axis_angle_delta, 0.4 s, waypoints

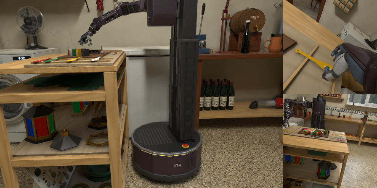R 550 -338 889, 4 17 -98, 98 -18 0, 25, tips 13 14 90, 14 65 92, 5 37 62, -8 34 55, -18 33 50. Base. Camera 394 1331 944, -15 -95 -27, -99 17 -2

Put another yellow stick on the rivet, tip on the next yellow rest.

position: 0.1 -0.9 -2.2; rotation: -0.01 0.01 1.00 2.3; gripper: 2.5; middle: 0.0 0.0 0.0; ring: 0.0 0.0 0.0; little: 0.0 0.0 -0.1
base: 0.0 0.0 0.0
